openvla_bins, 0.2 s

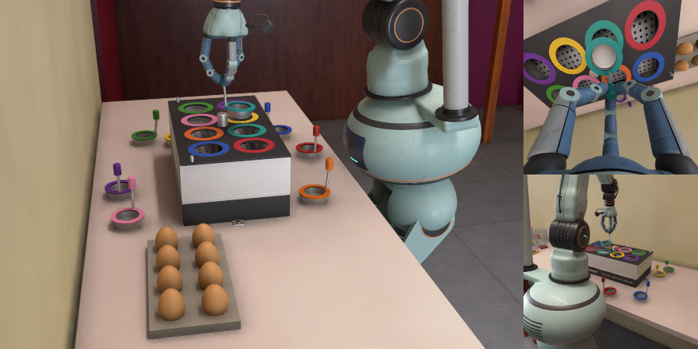R -82 -211 1426, -5 93 36, -61 25 -75, 10, tips 0 -13 146, 12 7 146, -11 6 145. Base. Camera 655, -1 -91 -41

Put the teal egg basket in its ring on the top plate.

133 141 130 127 125 127 0 128 128 128 128 128 128 128 128 128 128 128 128
